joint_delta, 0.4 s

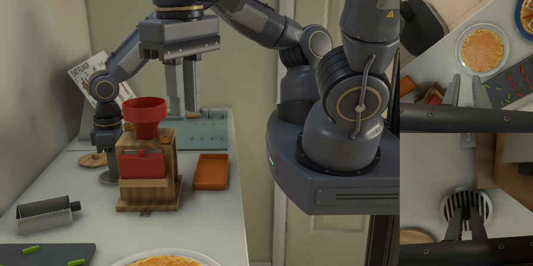R joints -26 69 -18 69 -3 49 16, 566 -33 860, -1 0 -100, -7 100 0, 12. L joints -3 -4 -14 106 -22 75 -45, 341 349 1142, 0 0 -100, 64 77 0, 19. Torso joints 579. Base. Camera 288 909 1304, 5 -94 -34, -100 -4 -4

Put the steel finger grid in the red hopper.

R493478499503498521500497 B500500500
